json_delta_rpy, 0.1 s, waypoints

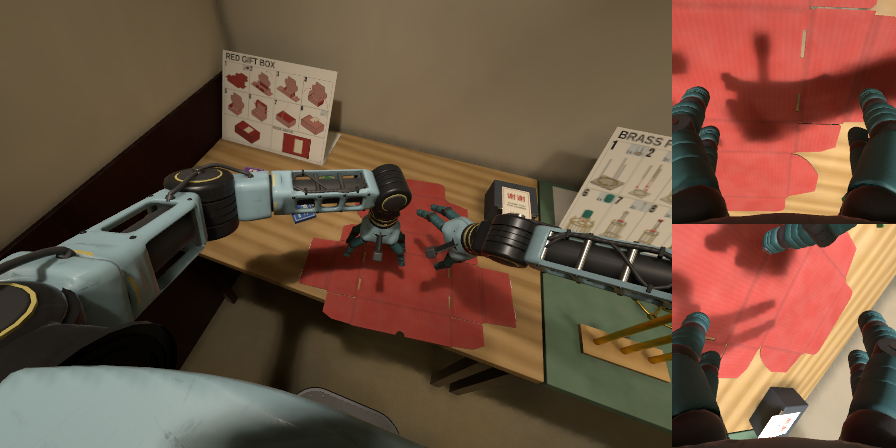R 540 -73 915, 47 35 -81, 59 56 58, 112, tips 19 -66 131, 19 66 131, -19 66 131, -19 -66 131. L 482 55 872, 0 0 -100, -16 99 0, 112, tips 19 66 131, 19 -66 131, -19 -66 131, -19 66 131. Base. Head 20 54. Camera 123 24 1472, 54 20 -81, 34 -94 0

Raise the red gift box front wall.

{"right": {"position": {"x": -15.6, "y": -18.5, "z": -31.2}, "rotation": {"roll": -15.3, "pitch": 5.9, "yaw": 6.0}, "thumb": {"thumb_x": 0.0, "thumb_y": 0.1, "thumb_z": 0.1}, "index": {"index_x": 0.0, "index_y": -0.2, "index_z": 0.1}, "middle": {"middle_x": 0.0, "middle_y": -0.2, "middle_z": 0.1}, "ring": {"ring_x": 0.0, "ring_y": 0.2, "ring_z": 0.1}}, "left": {"position": {"x": -0.2, "y": -0.2, "z": -0.1}, "rotation": {"roll": -0.2, "pitch": -0.4, "yaw": -0.1}, "index": {"index_x": 0.0, "index_y": -0.1, "index_z": 0.0}, "middle": {"middle_x": 0.0, "middle_y": -0.1, "middle_z": 0.0}}, "head": {"pan": -0.3, "tilt": 0.0}}
